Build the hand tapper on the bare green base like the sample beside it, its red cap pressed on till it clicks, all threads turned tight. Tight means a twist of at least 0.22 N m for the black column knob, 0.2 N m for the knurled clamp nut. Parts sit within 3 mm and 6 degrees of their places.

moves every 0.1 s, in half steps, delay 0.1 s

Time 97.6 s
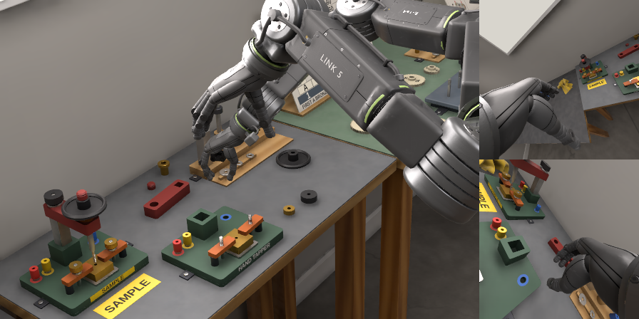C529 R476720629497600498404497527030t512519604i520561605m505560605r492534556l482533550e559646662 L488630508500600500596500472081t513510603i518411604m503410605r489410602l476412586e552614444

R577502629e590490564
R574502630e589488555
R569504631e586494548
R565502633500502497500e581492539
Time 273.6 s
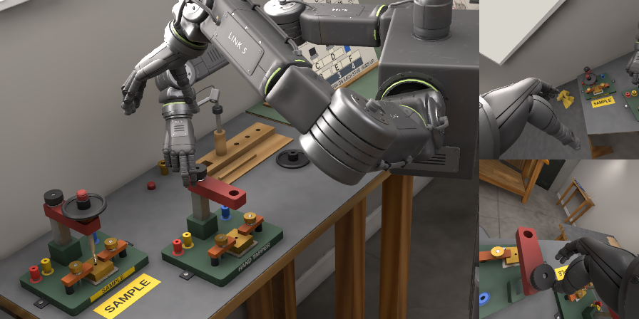C529 R462703602500600500503500400040t504516603i520569605m506569605r492534555l482533550e518650668 L460630532500600500596500472081t513510603i518411604m503410605r489410602l476412586e525614468

R540498460t512496501
R516498447t513504501
R487500447t509507501
R462500461t503510500
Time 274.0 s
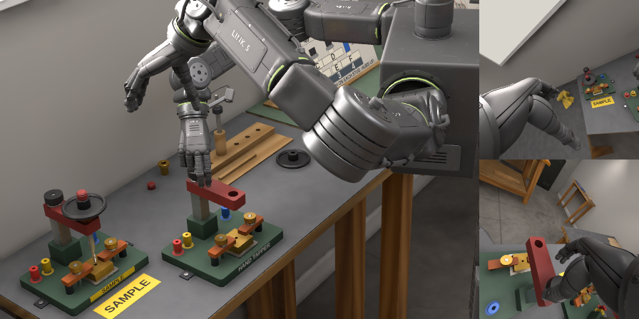C529 R468703599500600500503500400056t514500604i520569605m506569605r492534555l482533550e520649670 L461630533500600500596500472081t513510603i518411604m503410605r489410602l476412586e525614468

R440500487t498511500
R442500513t494511500e482506461
R464502540t491504501
R496502555t489495501
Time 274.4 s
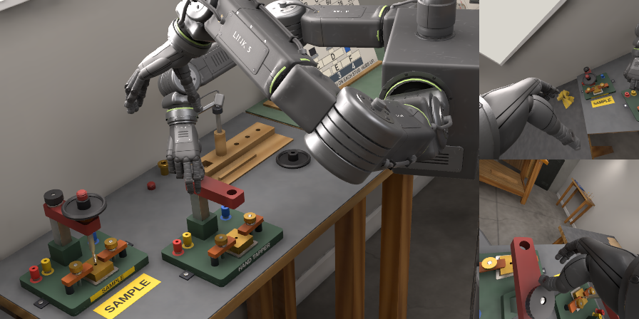C529 R462703594501600500503500400039t526518603i520569605m506569605r492534555l482533550e516651663 L461630532500600500596500472081t513510603i518411604m503410605r489410602l476412586e525614468

R526502558t489490501
R546504545t491484501
R557502521t498478503
R558502494t506476503
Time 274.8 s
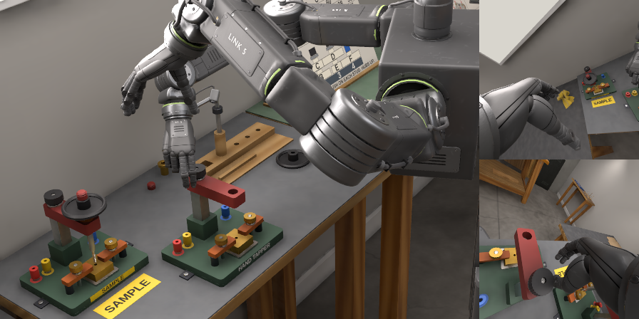C529 R461703601500600500503500400030t503527601i520569605m506569605r492534555l482533550e518650668 L460631531500600500596500472081t513510603i518411604m503410605r489410602l476412586e525613468

R545500467t514481503e500492500
R520500450t518495502
R491500443t516504502
R462500458t510508501
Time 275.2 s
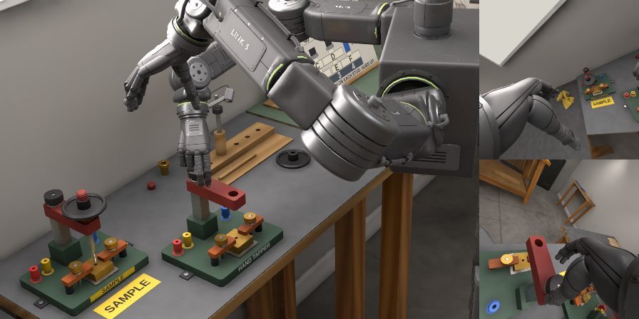C529 R468703600500600500503500400060t509496604i520569605m506569605r492534555l482533550e520649671 L461630533500600500596500472081t513510603i518411604m503410605r489410602l476412586e525614468

R439500484t502512500
R440500512t494514501
R462502539t486512501
R492502554t481503502
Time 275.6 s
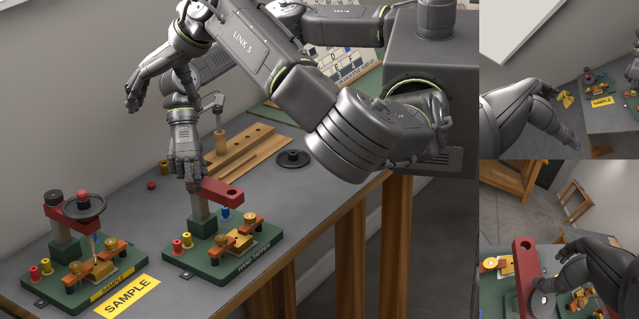C529 R462703594501600500502500400046t534510602i520569605m506569605r492534555l482533550e516651663 L461630532500600500596500472081t513510603i518411604m503410605r489410602l476412586e525614468

R521504559t483492502e525494549
R543504546t487484502
R556504522t491476503
R554504498t498468504
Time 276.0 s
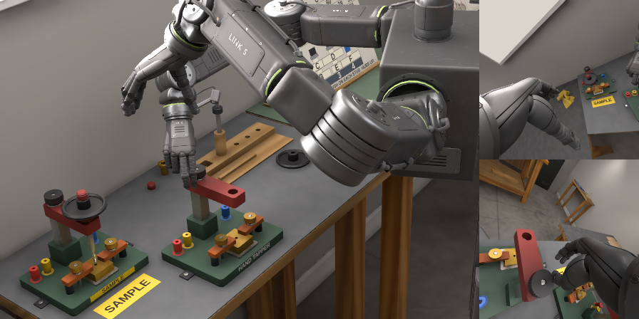C529 R462703600500600500503500400023t509533600i520569605m506569605r492534555l482533550e518650668 L460631531500600501596500472081t513510603i518411604m503410605r489410602l476412586e524614468

R543504477t503464504
R521502466t510461504
R494504465t514460502
R466506479t515463500
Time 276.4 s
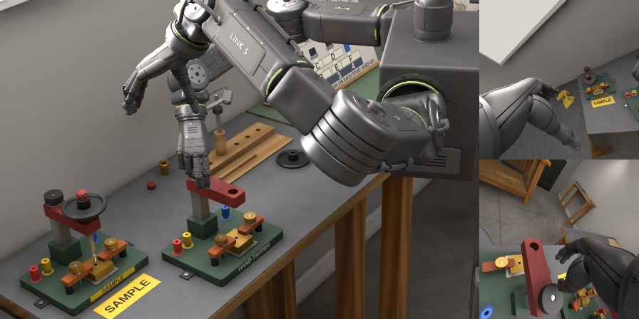C529 R468703597500600500504500400033t498524601i520569605m506569605r492534555l482533550e519649670 L461630531500600500596500472081t513510603i518411604m503410605r489410602l476412586e525614469

R442508501t517467497
R441510525t515473496e484510462
R464510550t509477496
R499508564t505479496
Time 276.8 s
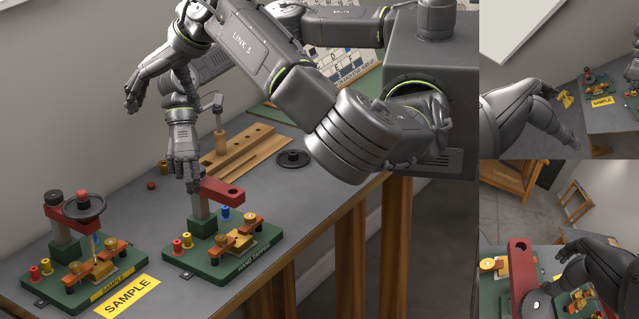C529 R462703593500600500503500400046t519510605i520569605m506569605r492534555l482533550e516651662 L461630531500600501596500472081t513510603i518411604m503410605r489410602l476412586e524614469

R530506566t503479496
R545504557t509485497
R538498542t505499498
R519498527t494513502
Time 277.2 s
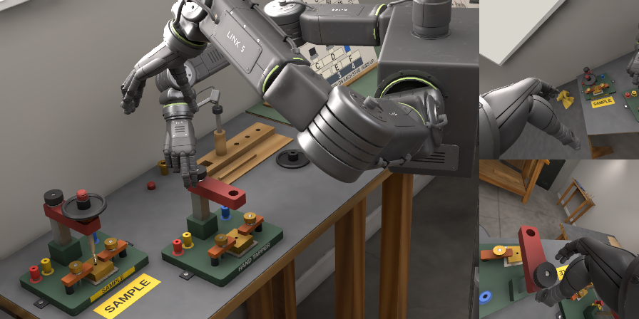C529 R462704603500600500503500400063t521494602i520569605m506569605r492534555l482533550e519651669 L460630533500600500596500472081t513510603i518411604m503410605r489410602l476412586e524613468

Rt492514503
Rt493512502
hold
hold
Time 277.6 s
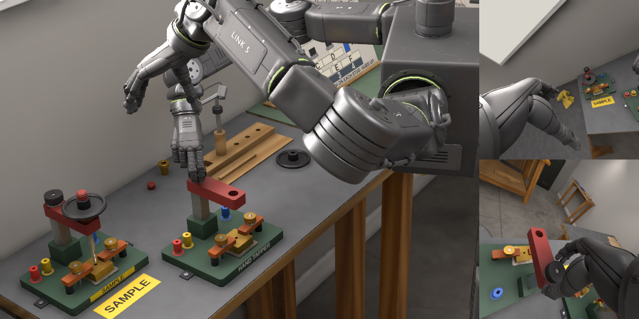C529 R464704606500600500503500400049t514507604i520569605m506569605r492534555l482533550e521651672 L461630532500600501596500472081t513510603i518411604m503410605r489410602l476412586e525614468

hold
hold
hold
hold
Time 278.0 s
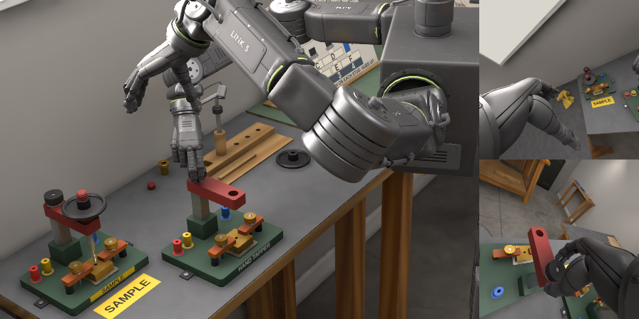C529 R464704606500600500503500400047t513509604i520569605m506569605r492534555l482533550e521651672 L461630532500600500596500472081t513510603i518411604m503410605r489410602l476412586e525614468

R500500500
hold
hold
hold
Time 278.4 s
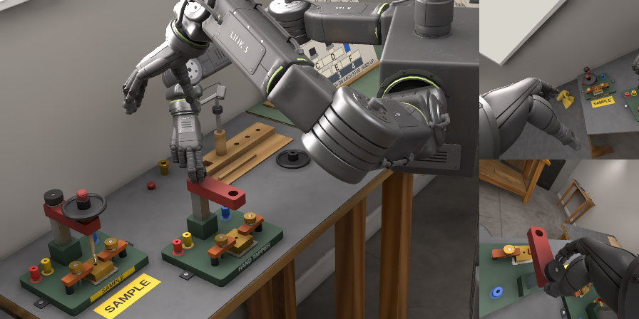C529 R464704606500600500503500400047t513509604i520569605m506569605r492534555l482533550e520651672 L461630532500600500596500472081t513510603i518411604m503410605r489410602l476412586e525614468

hold
R503500490
R506500479
R519500472e498492496
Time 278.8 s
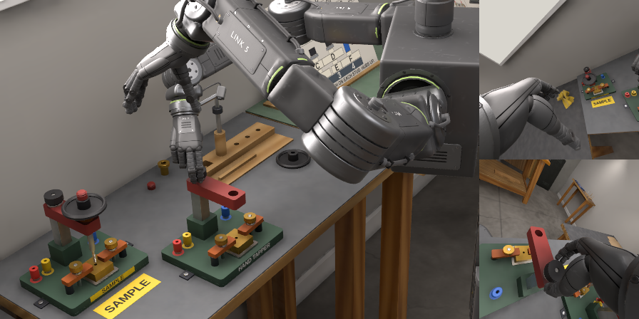C529 R464704605500600500503500400047t513509604i520569605m506569605r492534555l482533550e520651671 L461630532500600500596500472081t513510603i518411604m503410605r489410602l476412586e525614468

R534498468
R534498458t500503500
R524498448t502508500
R498498443t502511500
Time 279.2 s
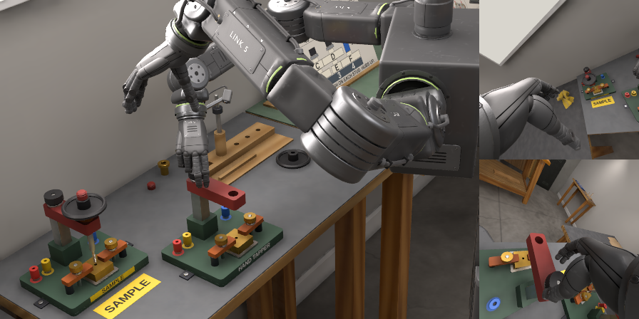C529 R468704601500600500503500400055t513501604i520569605m506569605r492534555l482533550e520650671 L461630533500600500596500472081t513510603i518411604m503410605r489410602l476412586e525614468

R473498447t499514500
R444500462t495515500
R427500480t492511500
R439502514t493504500
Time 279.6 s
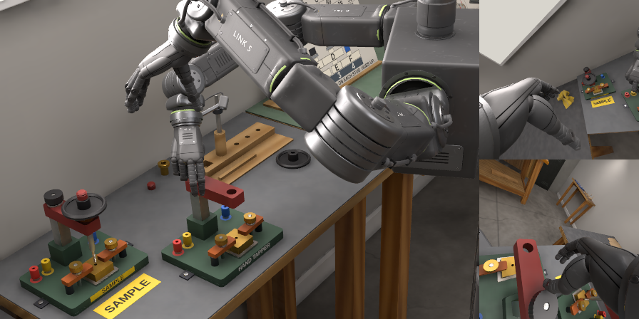C529 R463704593500600500503500400041t515515604i520569605m506569605r492534555l482533550e516651664 L461630532500600500596500472081t513510603i518411604m503410605r489410602l476412586e525614468

R467500543t498497500e501502496
R504496561t500494500
R528496562
R543498546
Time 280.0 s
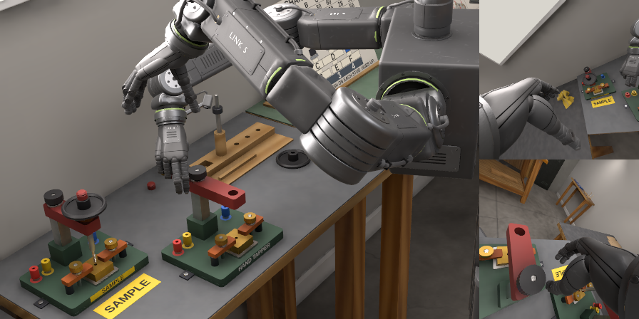C529 R458704598501600500503500400043t512513604i520569605m506569605r492534555l482533550e515652661 L460630532500600500596500472081t513510603i518411604m503410605r489410602l476412586e525614468

R548500526t500498500
R552500504t503498501
R554500486t507498501
R545498467t511501501e500488503
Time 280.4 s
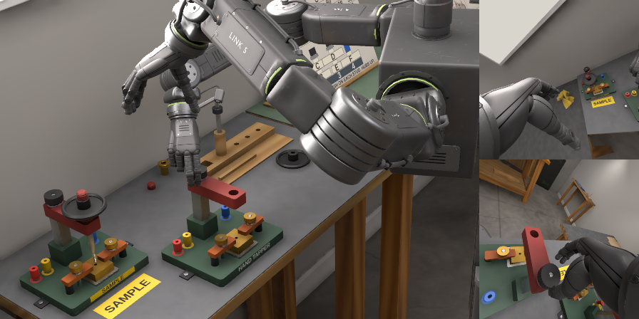C529 R464704602500600500503500400049t503507603i520569605m506569605r492534555l482533550e519651669 L460630532500600500596500472081t513510603i518411604m503410605r489410602l476412586e525614468

R532498451t515506501e489494482
R508498443t519512502e478500460
R487498437t522517502e473506447
R461498442t524524502
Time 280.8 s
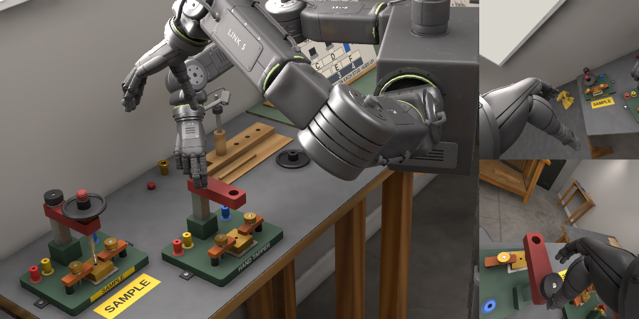C529 R466704599500600500503500400064t502492602i520569605m506569605r492534555l482533550e519650670 L460630534500600500596500472081t513510603i518411604m503410605r489410602l476412586e525614468

R445498453t522530500
R453498479t517536499
R474500508t510541497
R505500536t511531495
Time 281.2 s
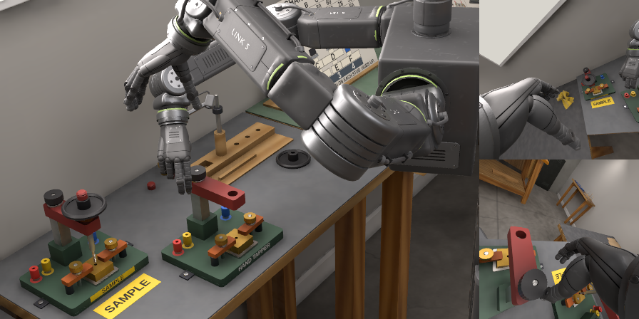C529 R458704595501600500504500400046t518510604i520569605m506569605r492534555l482533550e515651660 L461630533500600500596500472081t513510603i518411604m503410605r489410602l476412586e525614468

R525498559t495500501
R539500555499502502500t489487504e526494555
R543502543t490480504
R536506535t496472505
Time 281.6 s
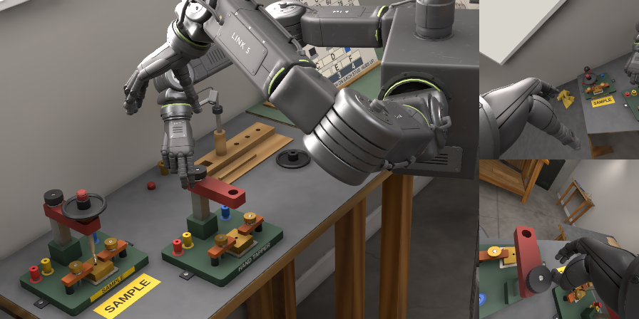C529 R460703600499600500503500400022t511534599i520569605m506569605r492534555l482533550e517652665 L461630531500600500596500472081t513510603i518411604m503410605r489410602l476412586e525613468

R526508535t503466504
R520506530t510466503
R513502520t515478500
Rt505501500
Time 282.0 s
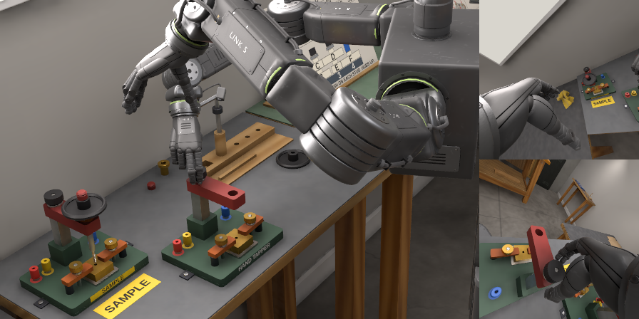C529 R464704606500600500503500400056t510500604i520569605m506569605r492534555l482533550e520651672 L461630533500600500596500472081t513510603i518411604m503410605r489410602l476412586e524614468

Rt501511501
Rt499513501
hold
hold
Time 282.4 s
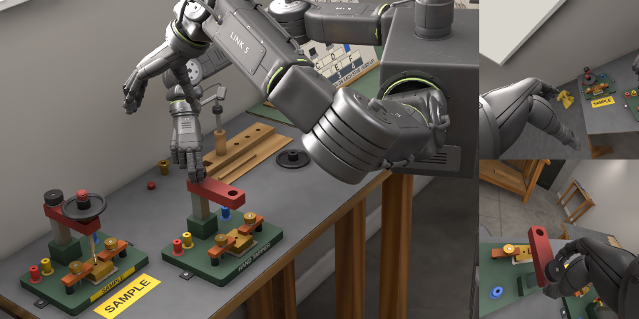C529 R464705606500600500503500400048t513508605i520569605m506569605r492534555l482533550e521651672 L460630532500600500596500472081t513510603i518411604m503410605r489410602l476412586e525614468

hold
R506498505
R505498504
hold
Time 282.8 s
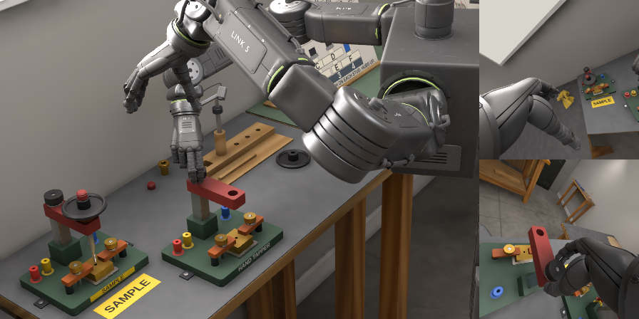C529 R464705606500600500503500400047t513510605i520569605m506569605r492534555l482533550e521651672 L461630532500600500596500472081t513510603i518411604m503410605r489410602l476412586e525614468

hold
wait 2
Rt499504500i500495500m500495500
R502498501500502500500
R503498500500514500500t500504500i500495500m500495500
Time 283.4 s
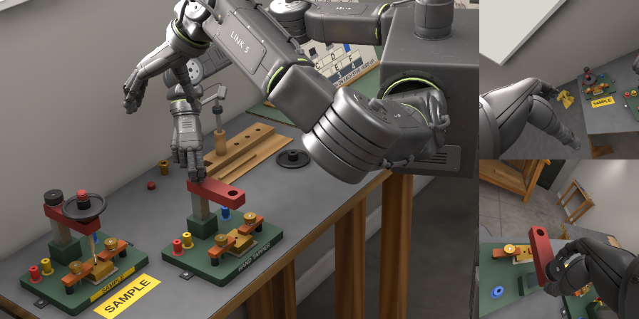C529 R464704606500600500503500400045t513510605i520568605m506568605r492534555l482533550e521651672 L461630532500600500596500472081t513510603i518411604m503410605r489410602l476412586e525614468

R503498500500526500500t500504500i500495500m500495500
R503498502500538500500t500504500i500495500m500495500
R503498502500542500500t500504500i500495500m499500500e515476524
R503498502499544502500t501505499i500498500m499497499
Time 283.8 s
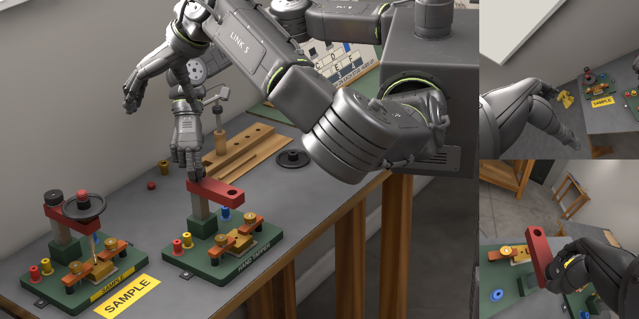C529 R464704606500600500492500400034t512515605i520561605m506562606r492534555l482533550e522650674 L461630532500600500596500472081t513510603i518411604m503410605r489410602l476412586e525614468

R503498502499544502500t502517496i499492498m499490497r500500498l500500499
R503498502500544500500t503528491i498487496m500484494l500500498
R503498502500544500500t505531489i498484495m500483493r500500497l501500498
R502496501500544500500t506531489i498483495m499481493l501500498
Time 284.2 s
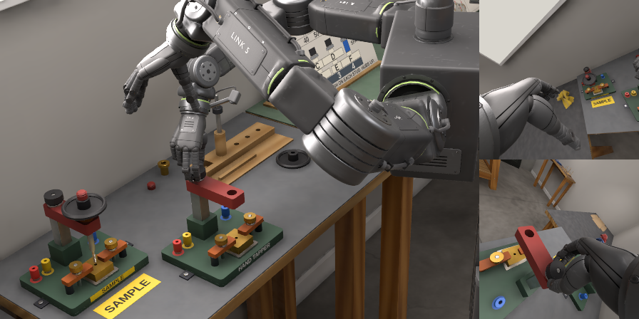C529 R464705606500600500468500405031t511518604i520560605m505562605r492534554l482533549e524646677 L461630532500600500596500472081t513510603i518411604m503410605r489410602l476412586e525615469

R500496503499546502500t507531489r500500498l501500498
R500496503499546502500r500500498l500500498
R502496504499544502500r500500498l500500498
R502496504500536500500
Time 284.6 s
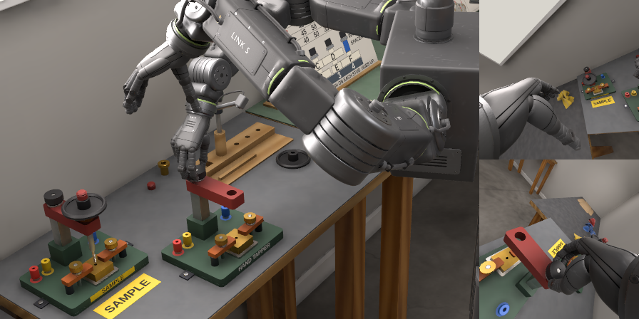C529 R464704606500600500446500416030t510518604i521559605m505561605r492534551l483533546e525640678 L461630532500600500596500472081t513510603i518411604m503410605r489410602l476412586e525615469

R500496503500528500500t509532488r500500498l500500498
R500496503500520500500
R503498502500498500500
Rt510532488r499501499l500501499
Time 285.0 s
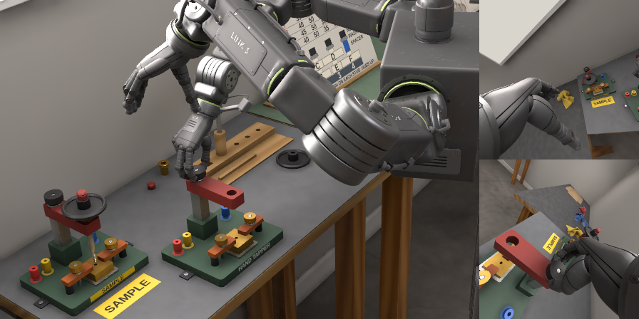C529 R464704606500600500433500426030t509518604i521559605m505561605r492534549l482533544e525636677 L461630532500600500596500472081t513510603i518411604m503410605r489410602l476412586e525614469

hold
hold
hold
R503498502500508500500t509532488r500501499l500501500
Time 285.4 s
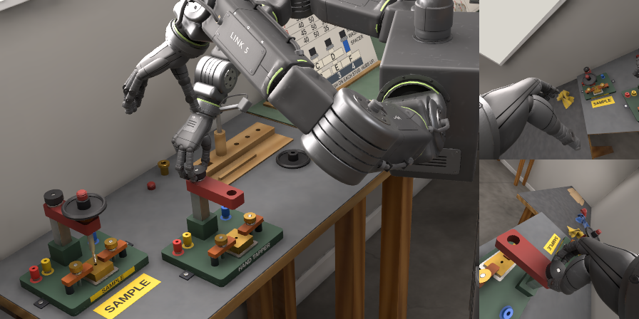C529 R464704606500600500436500423030t511518604i521559605m505561605r491534548l482534543e525636678 L460630532500600500596500472081t513510603i518411604m503410605r489410602l476412586e525614469

R500498503500516500500
R500498503499524502500
R500496503499526502500
R500496503499520502500
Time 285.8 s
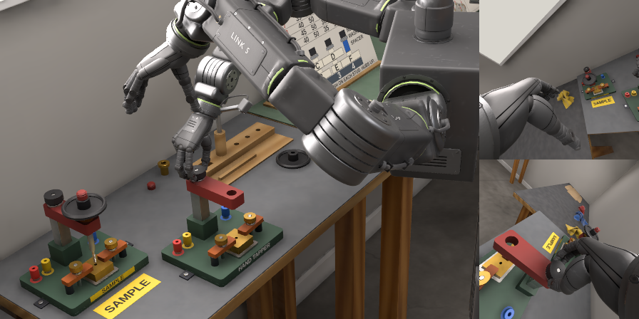C529 R464705606500600500432500427030t510518604i521559605m505561605r491535547l482535543e525635677 L461630532500600500596500472081t513510603i518411604m503410605r489410602l476412586e525615469

Rt511532488i496483495r500501499
hold
R502498504500504500500
hold
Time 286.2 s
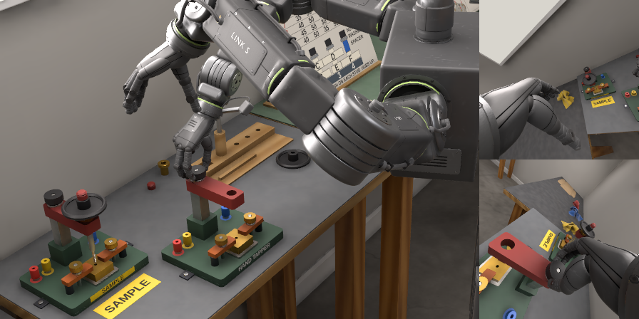C529 R464704606500600499426499433030t511518604i520559605m505561605r491536547l482535543e525634677 L461630532500600500596500472081t513510603i518411604m503410605r489410602l476412586e525614469

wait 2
Rt506517496i498491498m500491497
Rt500499500i500499500m500499500
Ri500501500m500501500
Rt500499500i500501500m500501500
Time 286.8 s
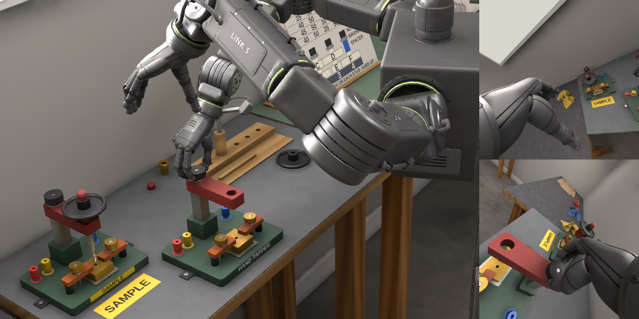C529 R464704606500600499426500433032t511517604i520560605m505562606r492536547l482535543e525634677 L461630532500600500596500472081t513510603i518411604m503410605r489410602l476412586e525614469

Rt501499500i499502500m500502500
Rt501498500i499502500m500502500
Rt501492500i499508500m500508500r500499503l500500501
R503498500t501494500i500508500m500506500l501498503
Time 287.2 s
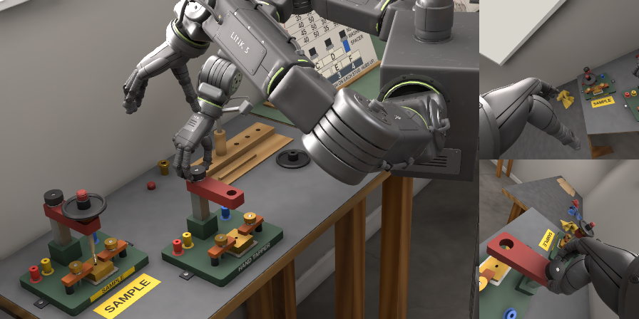C529 R464704606500600500425500433037t511515604i520564606m505565606r492536547l482535543e525634677 L461630532500600500596500472081t513510603i518411604m503410605r489410602l476412586e525614469

Ri500505500m500502500r500498506l500498504
Ri500500499l500499502
R501484506t501500500i500498500r500500503l500500501
R499462514r500500502l501500501
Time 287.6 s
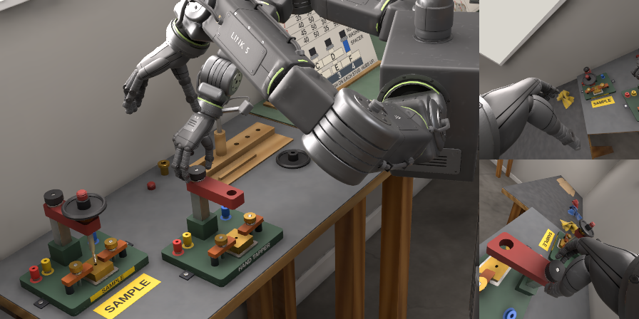C529 R464704606500600500425500434048t512509604i520570605m505569606r492534552l482533547e525634677 L461630532500600500596500472081t513510603i518411604m503410605r489410602l476412586e525615469

R493452532500506500500t501502500m500499499r500500502l501500503
R486462555500518500500t501508500i500497500m500496499e521478519
R476486577500532500500t500502500i500498500m500498500r500500501l500500502
R470508593500542500500t500506500i500496500m500497500
